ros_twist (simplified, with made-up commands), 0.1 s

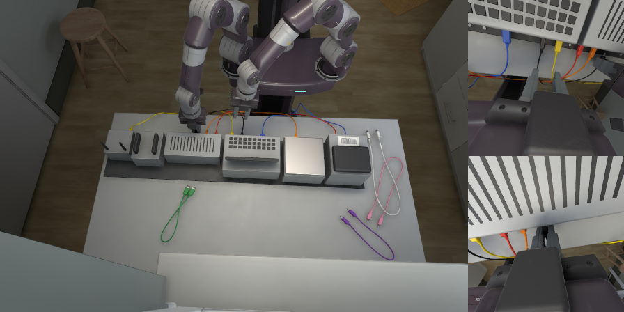R 313 -339 44, 0 0 -100, -1 -100 0, 10. L 287 -164 117, 8 -13 -99, -1 -99 13, 30. Base. Camera 914 -140 1139, -41 -4 -91, -5 100 -2

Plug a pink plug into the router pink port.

right_twist: {linear: {x: 0.031, y: 0.005, z: 0.000}, angular: {x: 0.00, y: 0.00, z: 0.00}}
right_gripper: {position: 0.000}
left_twist: {linear: {x: 0.000, y: 0.000, z: 0.000}, angular: {x: -0.02, y: 0.00, z: 0.02}}
left_gripper: {position: 0.030}
cmd_vel: {linear: {x: 0.000, y: 0.000}, angular: {z: 0.00}}
